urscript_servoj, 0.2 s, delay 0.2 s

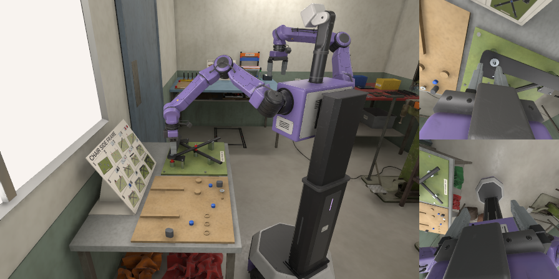R joints 151 24 72 99 2 -114 105, 357 -37 463, 0 0 -100, 0 -100 0, 94. L joints 123 15 -54 95 67 -58 2, 359 610 116, 1 0 -100, 95 -31 0, 28. Torso joints 778. Base. Camera -743 992 702, 80 -43 -41, -47 -88 1
servoj([2.6284, 0.4188, 1.2556, 1.7317, 0.0417, -1.9904, 1.8349]) # right
rq_move(0) # right
servoj([2.1453, 0.2653, -0.9461, 1.6530, 1.1780, -1.0065, 0.0409]) # left
rq_move(178) # left
set_torso([0.778])
set_base([0.000, 0.000, 0.0000])

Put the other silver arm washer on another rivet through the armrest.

servoj([2.6274, 0.4180, 1.2555, 1.7305, 0.0406, -1.9899, 1.8342]) # right
servoj([2.3011, 0.2625, -1.0246, 2.0331, 1.2358, -0.8108, -0.3620]) # left
rq_move(172) # left
set_base([0.000, 0.000, -0.0005])
